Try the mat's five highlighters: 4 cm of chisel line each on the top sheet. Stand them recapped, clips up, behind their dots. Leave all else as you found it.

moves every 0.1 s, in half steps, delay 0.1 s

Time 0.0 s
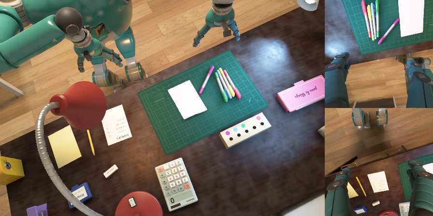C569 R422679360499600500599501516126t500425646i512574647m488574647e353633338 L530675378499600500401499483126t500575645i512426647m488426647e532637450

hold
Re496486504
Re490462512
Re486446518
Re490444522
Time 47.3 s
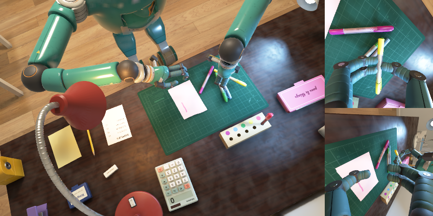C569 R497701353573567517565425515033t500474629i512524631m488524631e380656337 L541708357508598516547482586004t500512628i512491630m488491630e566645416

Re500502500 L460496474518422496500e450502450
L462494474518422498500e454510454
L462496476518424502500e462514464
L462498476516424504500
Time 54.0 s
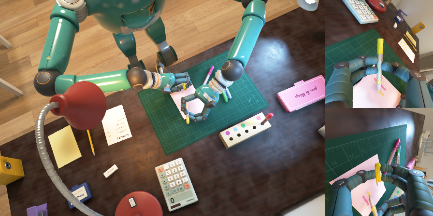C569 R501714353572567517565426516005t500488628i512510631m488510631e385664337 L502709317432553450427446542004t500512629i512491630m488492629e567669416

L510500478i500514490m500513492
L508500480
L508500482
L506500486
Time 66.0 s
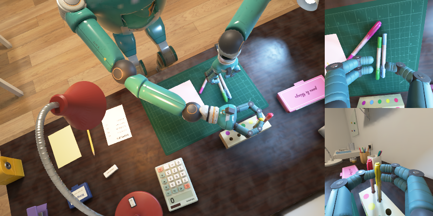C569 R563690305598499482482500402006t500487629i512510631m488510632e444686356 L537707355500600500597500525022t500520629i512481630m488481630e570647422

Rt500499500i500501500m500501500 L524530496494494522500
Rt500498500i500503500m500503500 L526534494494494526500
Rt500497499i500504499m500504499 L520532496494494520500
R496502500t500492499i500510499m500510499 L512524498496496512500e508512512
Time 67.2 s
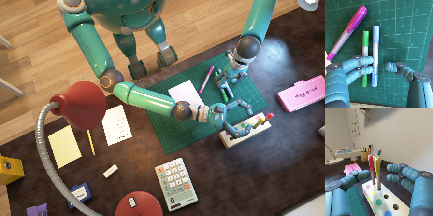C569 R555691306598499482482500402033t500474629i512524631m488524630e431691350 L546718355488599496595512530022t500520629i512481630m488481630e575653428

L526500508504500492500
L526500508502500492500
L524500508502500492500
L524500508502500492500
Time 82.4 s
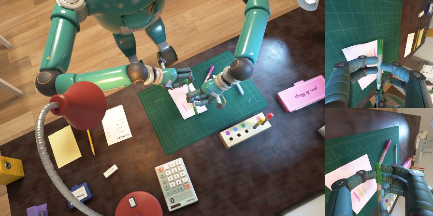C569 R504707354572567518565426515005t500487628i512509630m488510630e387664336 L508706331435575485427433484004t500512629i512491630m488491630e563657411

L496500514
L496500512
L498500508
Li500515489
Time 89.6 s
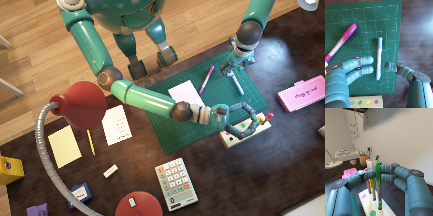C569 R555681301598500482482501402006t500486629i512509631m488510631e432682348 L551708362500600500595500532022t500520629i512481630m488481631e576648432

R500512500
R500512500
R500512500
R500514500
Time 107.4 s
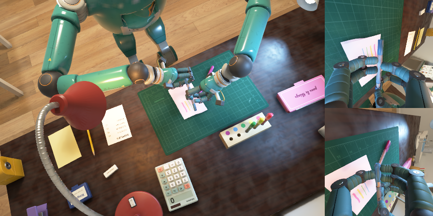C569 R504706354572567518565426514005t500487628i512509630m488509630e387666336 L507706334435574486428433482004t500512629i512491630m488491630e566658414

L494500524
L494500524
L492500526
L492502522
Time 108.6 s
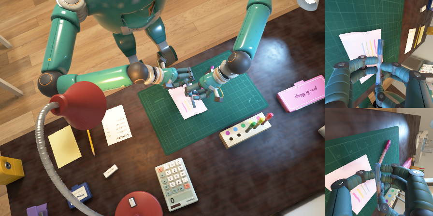C569 R504706354572567518565426514005t500487628i512509630m488509630e387666336 L506706337435574486428433482004t500512629i512491630m488491630e567657416

hold
Rt500514492i500487493m500487493 Lt500492495i500507496m500508496
Rt500512494i500489494m500489494 Lt500499500i500501500m500501500
Rt500511495i500490495m500490495 Lt500502500i500499500m500499500
Rt500510495m500491495 Lt500503500i500497500m500497500
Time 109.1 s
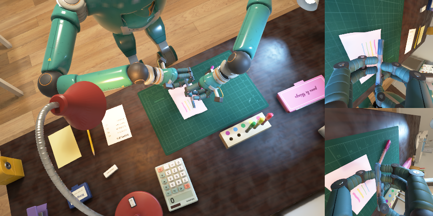C569 R504706354572567518565426514006t500487628i512509631m488509630e387666336 L506706337435574486428433482005t500512629i512491630m488490631e567657416

Rt500509495i500491495m500492496 Lt500504499i500496499m500496499
Lt500507500i500492500m500491500
Lt500505500m500493500
Rt500508496i500492496m500492496
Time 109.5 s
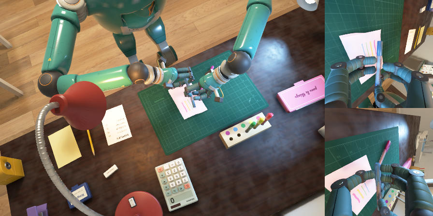C569 R504706355572567518565426514006t500486629i512510631m488509631e387666336 L506706336435574485428433482014t500517629i512486630m488486630e567657416

Li500497500
Rm500493496
Lt500500501i500499500
hold
L502500500
L504496500
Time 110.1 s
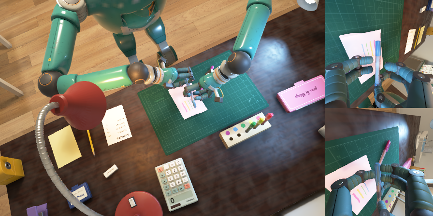C569 R504706354572567518565426514006t500486629i512510631m488509631e387666336 L506706336435574485428433482022t500520630i512481630m488481631e567657416

L514486502
L526472506
R498496494502502500500 L536462514502500494500
R494492484508504498500 L540460528504500482500
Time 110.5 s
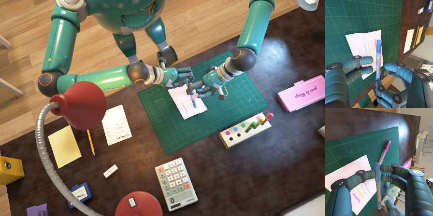C569 R504706354572567519565426514006t500486629i512510631m488509631e387666336 L510701337435575485428433482022t500520630i512481630m488481631e568656417

R488482460520512492500 L538470542506502470500
R482470432534520488500 L530486552508504458500
R480462410544526484500 L522500550508512454500e494446506
R486458402552530480500 L514512542506528456500
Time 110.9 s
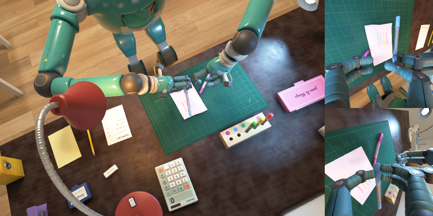C569 R501701344578558522561421492006t500486629i512510631m488509631e382668337 L518697347455589491413454481022t500520630i512481630m488481631e570646422

R498458406554532480500 L510522530504542460500
R512462414554532480500e508530502 L506530520500552464500
R528462420554532480500e522526500 L504532516498558468500
R540464426554532480500e536526498 L502532514494558470500
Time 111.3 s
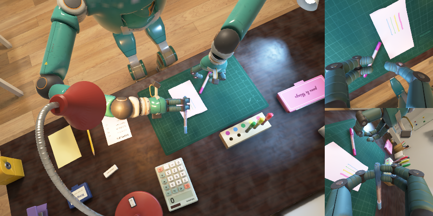C569 R502693326589539522545424453006t500486629i512510631m488509631e379675339 L521701353479598501402479507022t500520630i512481630m488481631e567641419

R554466434552532480500e548524498 L502528512492548474500
R566470440554532480500e560520498 L502520510494534482500
R580472446554532480500 L502510506496520490500
R594476452554532480500
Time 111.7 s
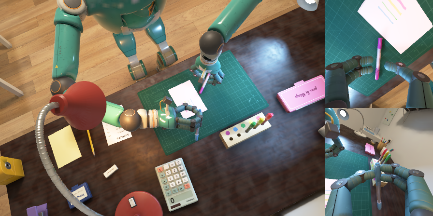C569 R515684309598516509516451414006t500486629i512510631m488509631e390680338 L522707356499600500410499543022t500520630i512481630m488481631e565640416

R608478461552532480500
R618480469550532482500
R608486477544528484500
R582498486532522488500
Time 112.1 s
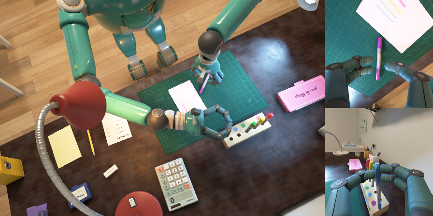C569 R539679300599502490491487401006t500486629i512510631m488509631e412682340 L522708356500600500410500544022t500520630i512481630m488481631e565640416

R550508492518514494500
R522508496506506498500
R504506500
hold
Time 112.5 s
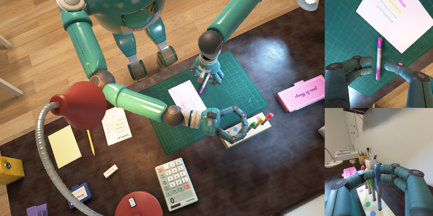C569 R548680298598500482482500402006t500486629i512510631m488509631e425682344 L522708356500600500410500544022t500520630i512481630m488481631e565640416

R500502500500500500500
hold
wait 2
R502500500
R506502500
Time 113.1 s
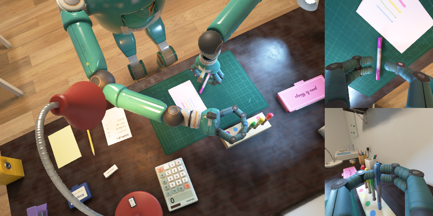C569 R548681298598500482482500402006t500486629i512510631m488509631e425682344 L522708356500600500410500544022t500520630i512481630m488481631e565640416

R506506500
R504508500
R500510498
R500510498
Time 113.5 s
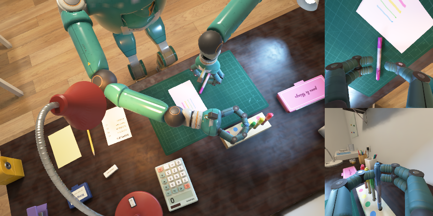C569 R549682298598500482482500402006t500486629i512510631m488509631e426683345 L522708356500600500410500544022t500520630i512481630m488481631e565640416

R500512500
R500512500
R500512500
R500512500
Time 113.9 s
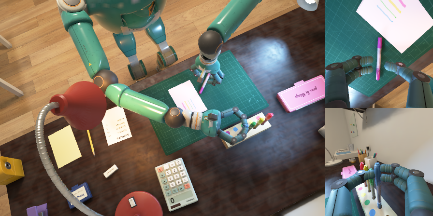C569 R549684298598500482482500402006t500486629i512510631m488509631e427685346 L522708356500600500410500544022t500520630i512481630m488481631e565640416

R500510500
R500510500
R500510500
R500512500
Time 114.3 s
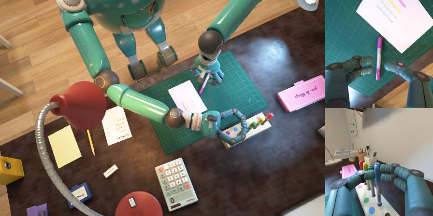C569 R549686298598500482482500402006t500486629i512510631m488509631e428687347 L522708356500600500410500544022t500520630i512481630m488481631e565640416

R500512500
R500512500
R500510500
R500510500
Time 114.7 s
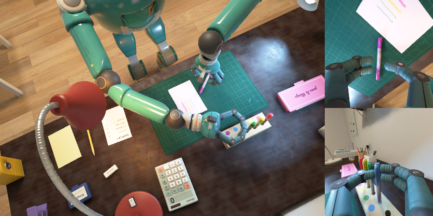C569 R549689298598500482482500402006t500486629i512510631m488509631e428689348 L522708356500600500410500544022t500520630i512481630m488481631e565640416

R500508500
hold
hold
hold
Rt500506497i500494497m500495497 L498510500
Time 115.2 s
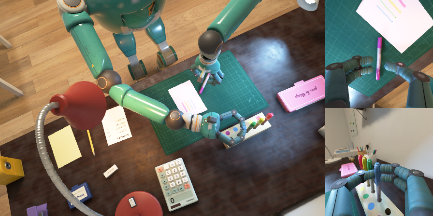C569 R549690298598500482482500402006t500486629i512510631m488509631e429690349 L522708356500600500410500544022t500520630i512481630m488481631e565640416

Rt500502499i500498499m500498499 L496522502
Rt500499500i500501500m500501500 L494532502
Rt500498500i500502500m500502500 L494538502
Rt500497500i500503500m500503500 L496534502
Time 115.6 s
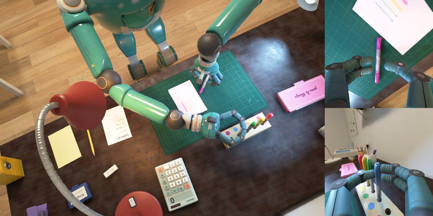C569 R549690298598500482482500402008t500485629i512510632m488510631e429690349 L521712356500600500410500544022t500520630i512481630m488481631e565642416

Rt500496500i500504500m500504500 L498526502
R492500500t500489501i500513499m500513499 L500518500
R484500502t500492501i500511499m500511499 L500514500
R472500504 L500510500
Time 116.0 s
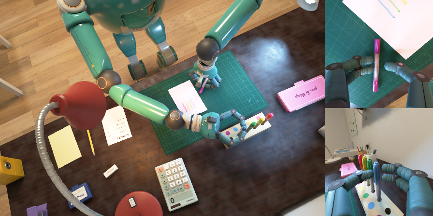C569 R548691298598500482482500402019t500480629i512516631m488516631e428690348 L520718357500600500410500544022t500520630i512481630m488481631e565645415

R464500506t500499500
R468498506
R478500506
R490500504
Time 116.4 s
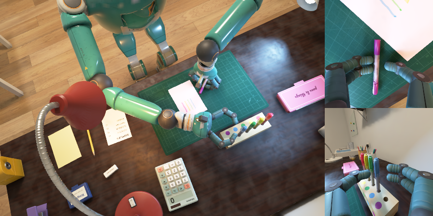C569 R542691299598500482482500402032t500475630i512524631m488524631e419691345 L520719357500600500410500544022t500520630i512481630m488481631e565646415

hold
hold
hold
Lt500495500i500505500m500505500
hold
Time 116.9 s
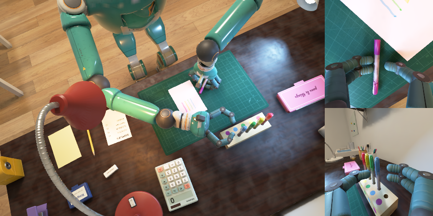C569 R540691300598500482482500402032t500475630i512524631m488524631e417691345 L520719357500600500410500544022t500520630i512481630m488481631e565646415

Lt500495500m500505500
Lt500497500i500505500m500505500
Lt500497500i500505500m500505500
Lt500497500m500505500
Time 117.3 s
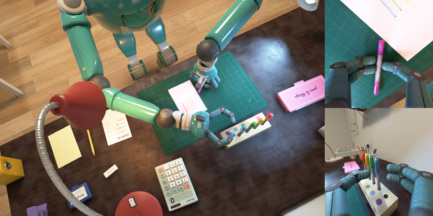C569 R540691300598500482482500402032t500475630i512524631m488524631e417691345 L520719357500600500410500544011t500515630i512486630m488487631e565646415

Lt500501500i500505501m500500499
Lt500497498i500502499m500503499
Lt500490493i500507495m500508495
Lt500484489i500511492m500513493
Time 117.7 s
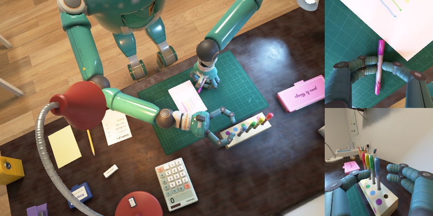C569 R540691300598500482482500402032t500475630i512524631m488524631e417691345 L520719357500600500410500544007t500514630i512490631m488489630e565646415

Lt500484488i500512492m500513492
Lt500484489i500513492m500514492
R498500500 Lt500484490
R494498500498500500500
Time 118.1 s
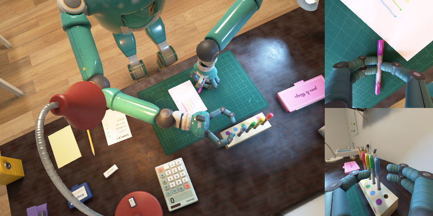C569 R540691300598500482482500402032t500475630i512524631m488524631e417691345 L521719357500600500410500544004t500511628i512491630m488490630e565646415

R474492508488494504500 Li500514492
R444482518476486508500
R412476528464480512500 L500498500
R394472539454472518500 L500494500
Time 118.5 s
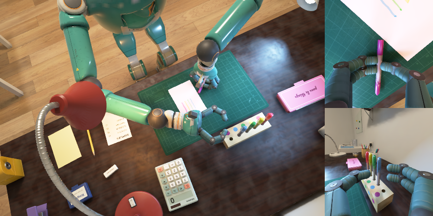C569 R532688302599502488489487402032t500475630i512524631m488524631e409690343 L521719357500600500410500544004t500511629i512491630m488490630e565646415

R390472549446468520500e386460485 L500486500
R398480553444466520500 L500474500500498500500e498484502
R414488556444466520500 L498464498502492504500e496476502
R426494560444466520500 L496456494504482510500e498484502
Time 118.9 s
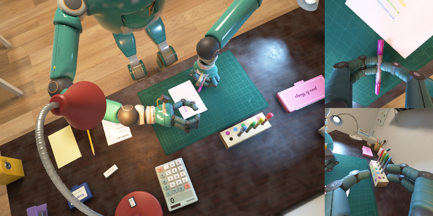C569 R509683313598516507514450415032t500475630i512524631m488524631e386682339 L520715357500600500410500543004t500511629i512491630m488490630e565644415

R438504564444466522500 L496460490506466516500e502490506
R452512566444468522500 L494468484508452524500
R466520570446468520500 L492478482506444530500
R478528572446466520500 L490488482502440534500
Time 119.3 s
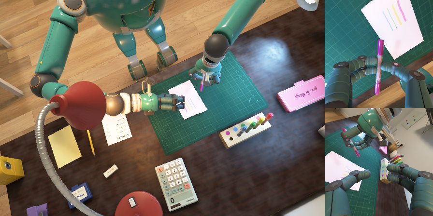C569 R497685326592534518538427444032t500475630i512524631m488524631e374674340 L519707355487599502403487521004t500511629i512491630m488490630e565642416

R492538576446466520500 L484494478500448536500
R504546580444468522500e516468492 L476500468496460540500
R516550576450472520500e534472488 L468504454494474544500
R526550568458476516500e546486486 L462504442492488548500
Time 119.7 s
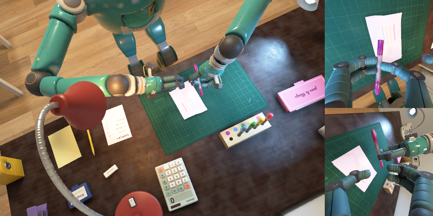C569 R495694344579558520560420494032t500475630i512524631m488524631e374668339 L514706348458590491412457482004t500511629i512491630m488490630e569646420

R532550552472482512500e552500488 L462504446490496542500
R536542530484490506500 L474502462492498530500
R534534516 L486500480494500516500
R524524508 L494502492498500506500
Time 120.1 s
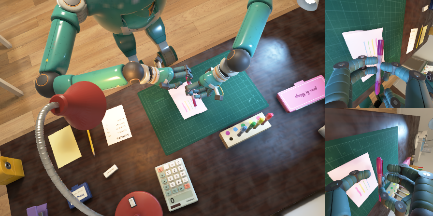C569 R501704353573567517565425515032t500475630i512524631m488524631e384668337 L507706338437576485426435482004t500511629i512491630m488490630e568657417

R514512504
R506504502
hold
hold
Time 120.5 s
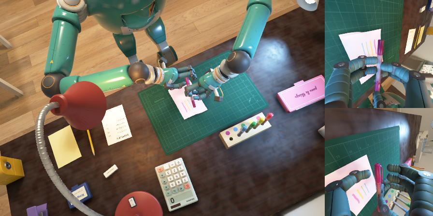C569 R504707354572567517565426515032t500475630i512524631m488524631e388670337 L506706337435574485428433483004t500511629i512491630m488490630e568658416

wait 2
R500500498498500510500 L500498500502500490500
R500500498494500524500 L500498500504500476500
R500500502492500538500 L498498500508500462500
R500500502490500548500 L500500500512500454500t500485491i500514491e462442464
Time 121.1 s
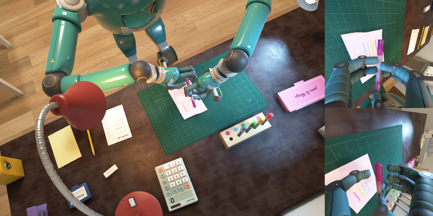C569 R504707354569571516569429516032t500475630i512524631m488524631e391667336 L506706337439578485424437482004t500511629i512491630m488490630e566655415

R500500502490500542500 L500498500510500458500
R500500502492500530500 L502498500506500468500
R500500500496500516500 L500498500502500484500
L498500500502500494500
